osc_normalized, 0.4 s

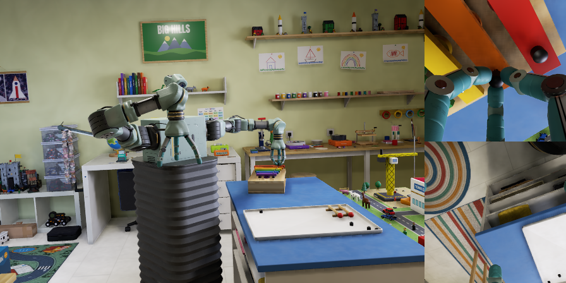R 443 -274 331, 0 0 -100, 0 100 0, 142, tips 0 -82 147, 71 41 147, -71 41 147. L 14 774 128, -1 -1 -100, -55 84 0, 11, tips 0 15 146, 12 -6 146, -11 -6 146. Base. Camera 1637 -1097 557, -77 63 -11, 64 77 -5

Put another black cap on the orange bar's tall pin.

[0.000, 0.000, 0.000, 0.000, 0.000, 0.000, -1.00, 0.000, 0.000, 0.000, 0.000, 0.000, 0.000, 0.000, 0.000, 0.000, 0.002, -0.001, -0.043, 0.000, 0.000, 0.000, 1.00, 0.000, 0.000, 0.000, 0.000, 0.000, 0.000, 0.000, 0.000, 0.000, 0.000, 0.000, 0.000]
